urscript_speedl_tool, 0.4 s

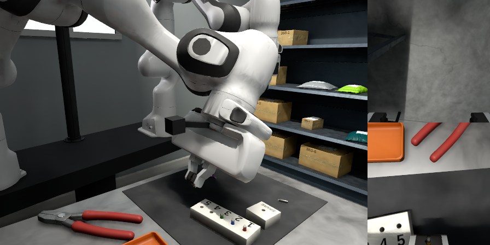R 22 215 425, -45 85 -29, -55 -1 83, 4. L 252 104 855, 0 100 0, 68 0 74, 80. Camera 270, 0 26 97, 100 0 0

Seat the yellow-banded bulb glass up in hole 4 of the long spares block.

speedl(in_tool([0.000, -0.039, 0.001, 0.81, 0.50, -0.99]), a=5) # right
rq_move(243) # right
speedl(in_tool([0.000, 0.000, 0.000, 0.00, 0.00, 0.00]), a=5) # left
rq_move(0) # left
